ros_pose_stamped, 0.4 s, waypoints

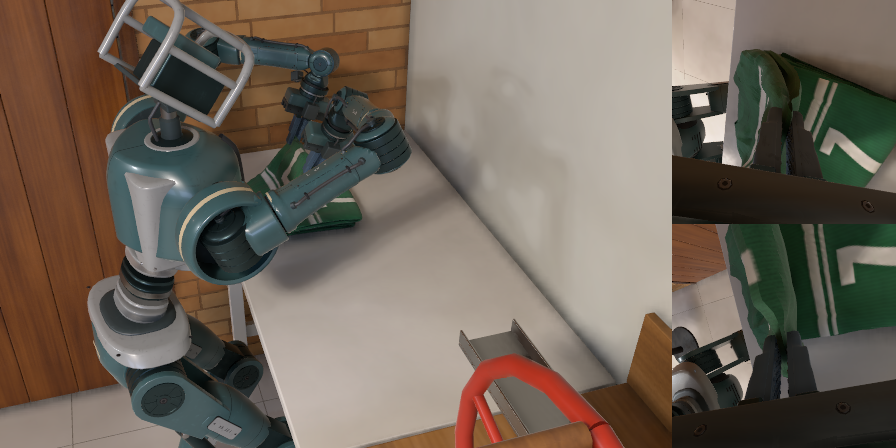R 372 116 978, -30 38 -88, 90 -18 -39, 8. L 401 267 978, -38 8 -92, 90 -19 -39, 6. Base. Camera -314 -1277 1863, 39 73 -56, 88 -48 -1
right_pose: {position: {x: 0.3717, y: 0.1156, z: 0.9780}, orientation: {x: -0.770, y: -0.588, z: 0.001, w: 0.250}}
right_gripper: {position: 0.0079}
left_pose: {position: {x: 0.4010, y: 0.2671, z: 0.9776}, orientation: {x: -0.760, y: -0.618, z: 0.125, w: 0.157}}
left_gripper: {position: 0.0064}
base: {forward: 0.0000, left: 0.0000, turn_left: 0.000}

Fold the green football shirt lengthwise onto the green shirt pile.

right_pose: {position: {x: 0.3732, y: 0.1160, z: 0.9768}, orientation: {x: -0.770, y: -0.587, z: 0.005, w: 0.249}}
right_gripper: {position: 0.0070}
left_pose: {position: {x: 0.4032, y: 0.2667, z: 0.9759}, orientation: {x: -0.760, y: -0.617, z: 0.127, w: 0.159}}
left_gripper: {position: 0.0042}
base: {forward: -0.0001, left: -0.0001, turn_left: 0.000}
